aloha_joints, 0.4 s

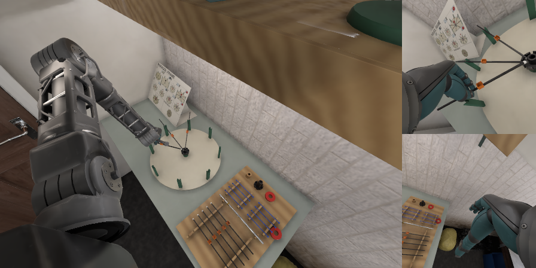R joints 111 36 -80 135 -98 99 -83, 361 -49 1301, 0 0 -100, 100 0 0, 96, tips 15 -12 123, 21 106 124, 4 106 125, -13 107 122. L joints 10 109 -79 116 16 -47 128, 173 661 906, -22 12 -97, -47 -88 0, 0, tips 15 -39 124, 24 -53 126, 6 -54 125, -10 -42 56. Torso joints 481. Base. Camera 190 70 1640, 25 58 -78, 92 -40 0
[0.170, 1.896, -1.379, 2.016, 0.280, -0.828, 2.242, 0.00, 0.015, -0.039, 0.124, 0.024, -0.053, 0.126, 0.006, -0.054, 0.125, -0.010, -0.042, 0.056, 1.945, 0.623, -1.396, 2.353, -1.718, 1.734, -1.442, 1.00, 0.015, -0.012, 0.123, 0.021, 0.106, 0.124, 0.004, 0.106, 0.125, -0.013, 0.107, 0.122, 0.481, 0.000, 0.000, 0.000]

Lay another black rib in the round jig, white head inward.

[0.173, 1.881, -1.368, 2.017, 0.311, -0.854, 2.238, 0.00, 0.016, -0.049, 0.121, 0.022, -0.047, 0.124, 0.006, -0.050, 0.123, -0.010, -0.042, 0.056, 1.945, 0.623, -1.396, 2.353, -1.718, 1.734, -1.443, 1.00, 0.015, -0.012, 0.123, 0.021, 0.106, 0.124, 0.004, 0.106, 0.125, -0.013, 0.107, 0.122, 0.481, 0.000, 0.000, 0.000]
